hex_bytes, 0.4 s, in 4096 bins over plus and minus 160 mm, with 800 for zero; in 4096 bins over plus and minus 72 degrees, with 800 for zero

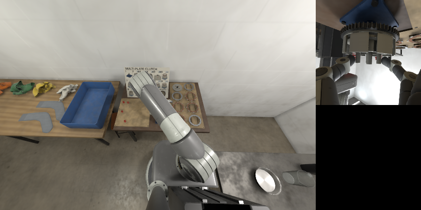R 28 778 433, 63 50 -59, 69 0 73, 61, tips 0 -44 176, 30 125 157, 0 41 178, -30 125 157. Camera 874, 0 84 55, 100 0 0

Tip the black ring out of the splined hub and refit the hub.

8007FF800800800800BC38008AE7C68007A184A8006CA7948007A484B
